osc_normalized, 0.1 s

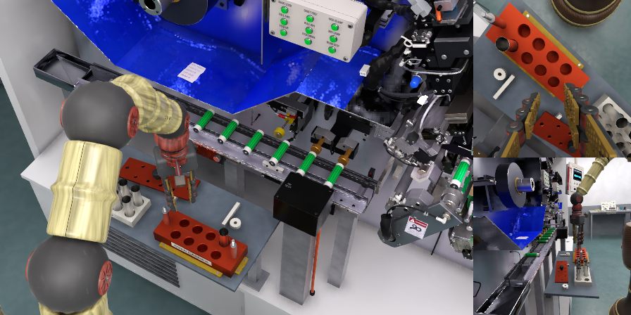R 478 325 148, 0 -2 -100, -88 48 0, 36. Base. Camera -29 -457 1428, 42 47 -78, 73 -68 -2

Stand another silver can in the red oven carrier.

[-0.051, 0.164, 0.002, 0.000, 0.000, 0.000, 0.45, 0.000, 0.000, 0.000]
